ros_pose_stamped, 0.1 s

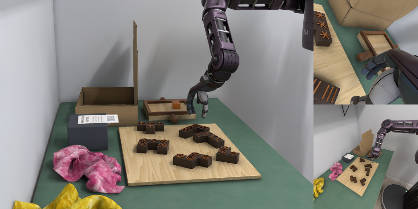R 460 -33 842, 0 0 -100, 49 -87 0, 39, tips 13 14 104, 20 65 105, 5 65 105, -8 34 55, -18 33 50. Base. Camera 769 1208 1224, -14 -95 -27, -99 14 1
pose: {position: {x: 0.4602, y: -0.0325, z: 0.8420}, orientation: {x: -0.967, y: -0.254, z: 0.001, w: 0.001}}
gripper: {position: 0.0388}
thumb: {thumb_x: 0.0126, thumb_y: 0.0135, thumb_z: 0.1044}
index: {index_x: 0.0198, index_y: 0.0651, index_z: 0.1052}
middle: {middle_x: 0.0051, middle_y: 0.0647, middle_z: 0.1054}
ring: {ring_x: -0.0085, ring_y: 0.0339, ring_z: 0.0555}
little: {little_x: -0.0180, little_y: 0.0331, little_z: 0.0500}
base: {forward: 0.0000, left: 0.0000, turn_left: 0.000}

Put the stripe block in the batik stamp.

pose: {position: {x: 0.4617, y: -0.0296, z: 0.8425}, orientation: {x: -0.966, y: -0.258, z: 0.001, w: 0.001}}
gripper: {position: 0.0389}
thumb: {thumb_x: 0.0128, thumb_y: 0.0132, thumb_z: 0.1046}
index: {index_x: 0.0197, index_y: 0.0654, index_z: 0.1052}
ring: {ring_x: -0.0086, ring_y: 0.0333, ring_z: 0.0560}
little: {little_x: -0.0173, little_y: 0.0325, little_z: 0.0505}
base: {forward: -0.0002, left: -0.0001, turn_left: 0.000}
